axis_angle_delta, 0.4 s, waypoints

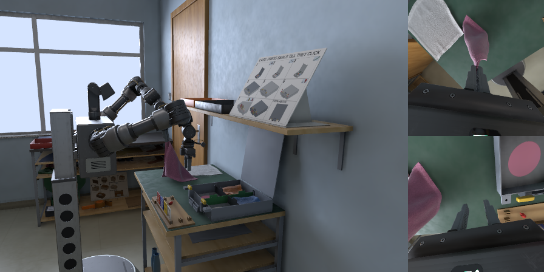R 511 -203 923, 0 7 -100, -2 -100 -7, 35. L 465 39 1040, 17 -1 -99, -81 -56 -14, 3. Base. Camera -53 -1699 1381, 40 90 -17, 91 -40 1

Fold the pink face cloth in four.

right rotation: -0.48 -0.64 0.59 0.1; gripper: 3.6
left position: 0.0 0.0 0.0; gripper: 0.6
